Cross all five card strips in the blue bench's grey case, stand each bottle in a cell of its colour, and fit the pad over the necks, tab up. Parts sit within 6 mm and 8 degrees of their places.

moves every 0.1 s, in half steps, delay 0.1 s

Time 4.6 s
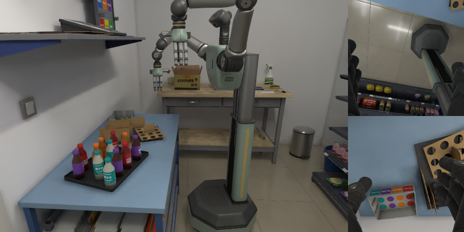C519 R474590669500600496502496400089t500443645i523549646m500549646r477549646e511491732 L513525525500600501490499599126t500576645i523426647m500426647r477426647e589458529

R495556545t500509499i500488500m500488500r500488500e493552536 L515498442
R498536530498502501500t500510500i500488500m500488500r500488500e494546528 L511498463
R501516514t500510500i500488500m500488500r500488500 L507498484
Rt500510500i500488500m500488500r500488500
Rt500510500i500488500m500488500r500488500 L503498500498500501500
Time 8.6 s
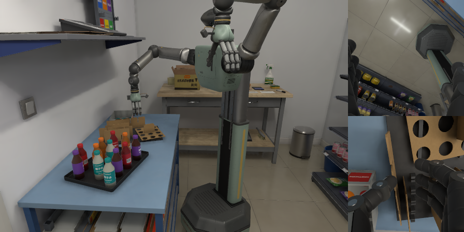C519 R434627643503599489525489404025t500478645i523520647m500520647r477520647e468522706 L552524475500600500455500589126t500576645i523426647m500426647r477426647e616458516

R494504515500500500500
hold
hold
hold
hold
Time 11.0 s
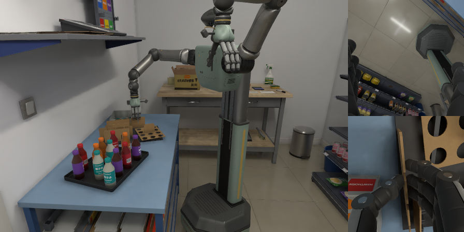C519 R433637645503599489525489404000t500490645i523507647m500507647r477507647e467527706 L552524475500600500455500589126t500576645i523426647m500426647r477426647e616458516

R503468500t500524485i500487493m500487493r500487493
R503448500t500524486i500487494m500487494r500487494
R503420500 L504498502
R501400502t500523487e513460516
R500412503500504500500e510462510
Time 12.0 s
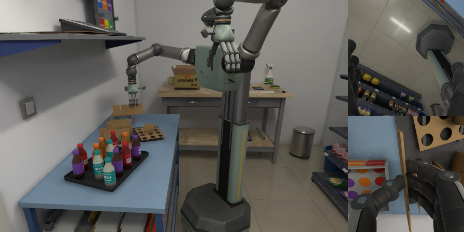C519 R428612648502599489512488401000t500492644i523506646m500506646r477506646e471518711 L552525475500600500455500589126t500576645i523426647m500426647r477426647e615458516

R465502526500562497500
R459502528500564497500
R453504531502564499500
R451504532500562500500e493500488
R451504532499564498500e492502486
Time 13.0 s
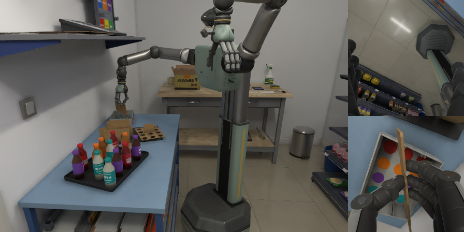C519 R401615665494599490412490454000t500492644i523506646m500506646r477506646e468523706 L552524475500600500455500589126t500576645i523426647m500426647r477426647e616458516

R462502526500554500500
R472502520498544501500
R484508513498526501500
R493512508500510500500
R498506504
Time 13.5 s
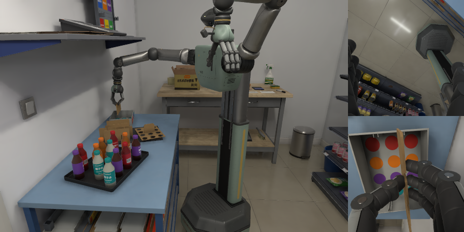C519 R393617670491599492401490492000t500492644i523506646m500506646r477506646e466526702 L552524475500600500455500589126t500576645i523426647m500426647r477426647e616458516

R500500500
hold
hold
R501502502501500504500
R497504503502500509500
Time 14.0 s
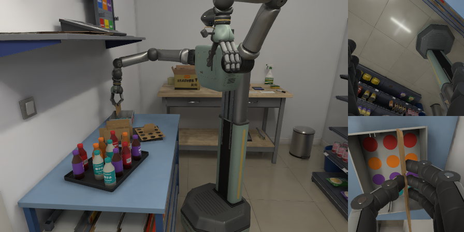C519 R392618670491599492401490492000t500492644i523506646m500506646r477506646e466526702 L552524475500600500455500589126t500576645i523426647m500426647r477426647e616458516

R498510504
R501514502e497502497
R503516500e497504493
R503514497e495502491
R503510500e497504493
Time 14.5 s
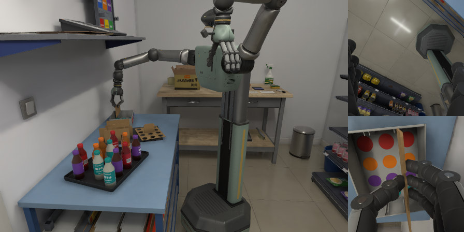C519 R391622671487599493401487492000t500492644i523506646m500506646r477506646e466527703 L552524475500600500455500589126t500576645i523426647m500426647r477426647e615458516

R501506502
R502506506
R502504506
R502506506
R503510500
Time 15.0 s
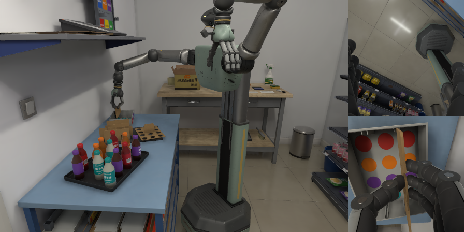C519 R391624672487599493401487492000t500492644i523506646m500506646r477506646e466528703 L552524475500600500455500589126t500576645i523426647m500426647r477426647e616458516

R503524495506500501500
R504536489511500501500
R504542492508500501500
R502544496
R502538499
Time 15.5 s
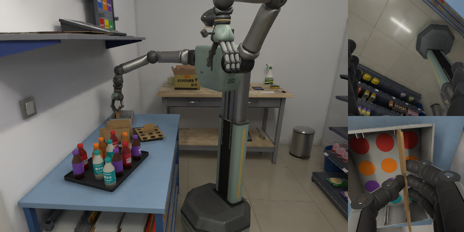C519 R391633670487599498401487492000t500492644i523506646m500506646r477506646e464533698 L552524475500600500455500589126t500576645i523426647m500426647r477426647e616458516

R503528500
R503518500
R503508500
R503504500
hold
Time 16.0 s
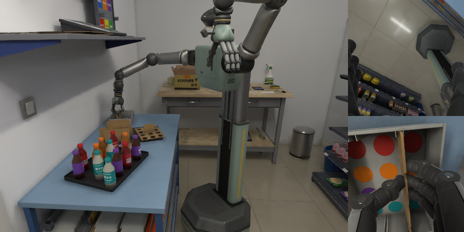C519 R391638670487599498401487492000t500492644i523506646m500506646r477506646e464535697 L552524475500600500455500589126t500576645i523426647m500426647r477426647e616458516

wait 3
R501502502t500517491i500490495m500490495r500490495
Rt500506498i500496499m500496499r500496499
R503500500t500499500i500501500m500501500r500501500
hold
Ri500501500m500501500r500501500
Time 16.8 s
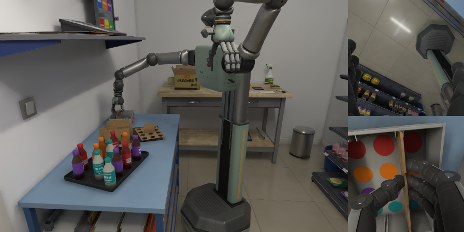C519 R391638670487599498401487492000t500490645i523508647m500508647r477508647e464535697 L552524475500600500455500589126t500576645i523426647m500426647r477426647e616458516

R503496503t500500499i500501500m500501500r500501500
R504476502t500498500i500503500m500503500r500503500
R503452500t500493500i500508500m500508500r500508500
R504442492501498502500t500488500i500511500m500511500r500511500
R508446481500494500500i500510500m500510500r500510500e497470497
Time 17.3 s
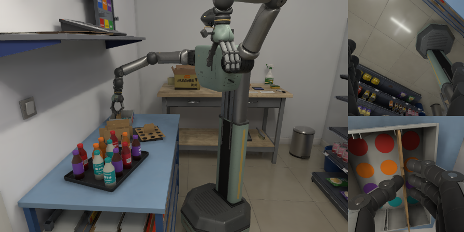C519 R391631670486599498401486491012t500485644i523514647m500514646r477514646e464532699 L552524475500600500455500589126t500576645i523426647m500426647r477426647e616458516

R510462464500476500500t500493500 Le495500497
R511482447502456499500e490484475
R517496429502446499500
R515494416500442500500
R521500414500438500500
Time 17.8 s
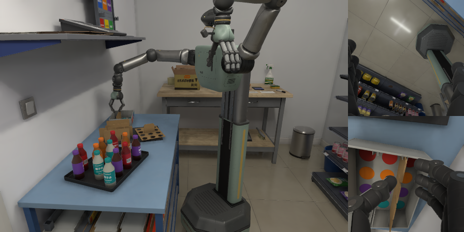C519 R394626653489599494412487453025t500478645i523520647m500520647r477520647e462527694 L552524475500600500455500589126t500576645i523426647m500426647r477426647e615458516

R521498411499436498500
R522496413499438498500
R519498412500438500500e485488437
R518498414500438500500
R518498414500440500500
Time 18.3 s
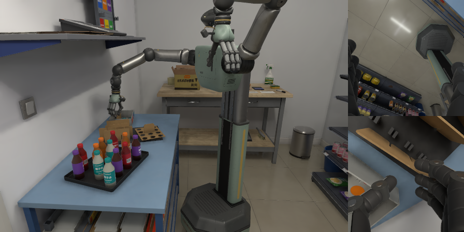C519 R400626629495599489455488412025t500478645i523520647m500520647r477520647e459525679 L552524475500600500455500589126t500576645i523426647m500426647r477426647e615458516

R519498412500440500500
R521500414500438500500
R517498425500440500500
R514500437500446500500
R513504440500466500500
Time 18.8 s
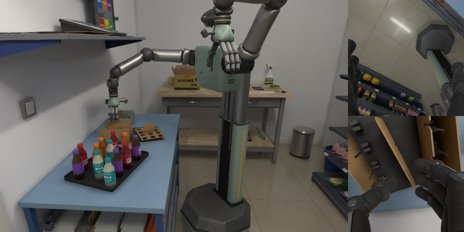C519 R404626607502599489509489401025t500478645i523520647m500520647r477520647e458524659 L552525475500600500455500589126t500576645i523426647m500426647r477426647e616458516

R513508443500486500500
R512508457500496500500
R510508468
R506504485
hold
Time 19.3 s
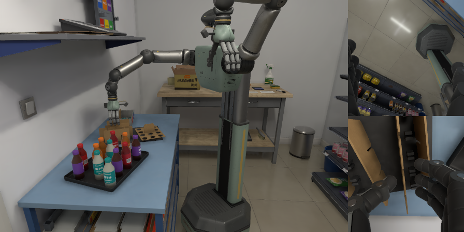C519 R406628595503599489516489402025t500478645i523520647m500520647r477520647e459527649 L552525475500600500455500589126t500576645i523426647m500426647r477426647e616458516

hold
hold
hold
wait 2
R502500506
hold
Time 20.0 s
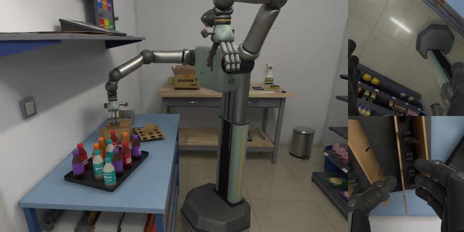C519 R406628596502599489516489402025t500478645i523520647m500520647r477520647e459527649 L552525475500600500455500589126t500576645i523426647m500426647r477426647e616458516

hold
hold
hold
R503510503500500503500t500503500i500496500m500497500r500497500
R501522504t500504500i500495500m500495500r500495500
R501530504i500495500
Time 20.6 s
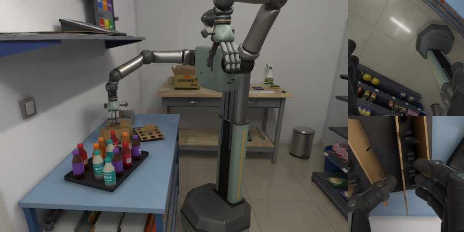C519 R406630596501599489516489402023t500479644i523519647m500519647r477519647e459529650 L552525475500600500455500589126t500576645i523426647m500426647r477426647e616458516

R500532503t500504500i500495500m500495500r500495500
R501524502t500504500i500495500m500495500r500495500
R503514503t500504500i500495500m500495500r500495500
R504506502t500504500i500495500m500495500r500495500
Rt500504501i500495500m500495500r500495500
